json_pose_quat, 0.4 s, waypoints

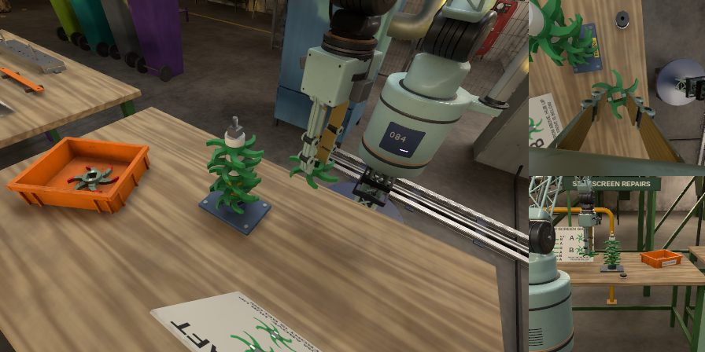R 632 -170 967, 1 0 -100, -96 28 -1, 46. Base. Camera 1098 -48 1320, -65 -36 -68, -54 84 8
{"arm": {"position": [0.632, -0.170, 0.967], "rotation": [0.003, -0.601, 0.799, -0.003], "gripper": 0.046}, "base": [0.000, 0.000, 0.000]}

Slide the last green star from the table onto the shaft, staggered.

{"arm": {"position": [0.663, -0.215, 1.113], "rotation": [0.002, -0.572, 0.821, 0.002], "gripper": 0.027}}
